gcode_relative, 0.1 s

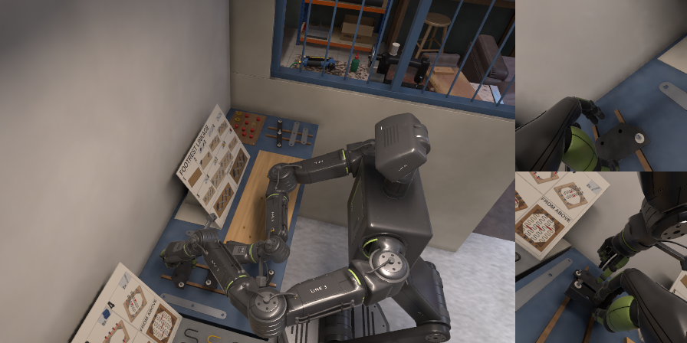R 488 148 874, 33 -1 -94, 94 -4 33, 0, tips 15 41 124, 24 54 125, 6 54 126, -10 42 56, -22 41 51. L 631 140 859, -1 0 -100, -99 10 1, 67, tips 15 -6 124, 24 -88 125, 6 -88 125, -10 -40 66, -22 -39 60. Base. Camera 326 735 1950, 8 -70 -71, -99 -16 4

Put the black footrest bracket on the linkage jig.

T1 G91 G1 X-0.9 Y-3.7 Z1.1
T2 G91 G1 X0.0 Y0.0 Z0.0 A0.0 B0.0 C0.0 S67.6
